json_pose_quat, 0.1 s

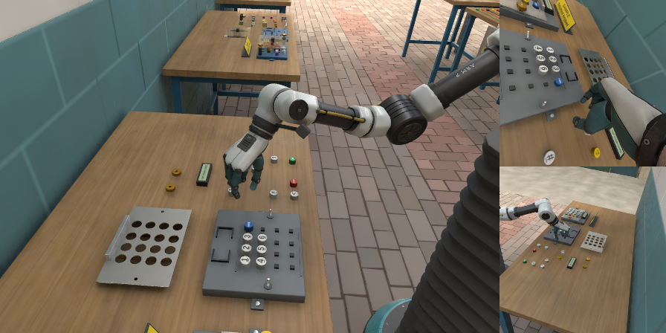R 621 -355 70, 0 0 -100, 97 25 0, 20, tips 15 23 124, 15 71 126, 6 43 74, -10 41 66, -22 40 59. Base. Camera 914 244 608, -37 -73 -58, -90 44 2
{"arm": {"position": [0.621, -0.355, 0.070], "rotation": [0.002, -0.611, -0.791, -0.001], "gripper": 0.020, "thumb": [0.015, 0.023, 0.124], "index": [0.015, 0.071, 0.126], "middle": [0.006, 0.043, 0.074], "ring": [-0.010, 0.041, 0.066], "little": [-0.022, 0.040, 0.059]}, "base": [0.000, 0.000, 0.000]}

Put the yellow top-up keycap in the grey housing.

{"arm": {"position": [0.610, -0.411, 0.068], "gripper": 0.019, "little": [-0.022, 0.039, 0.059]}}
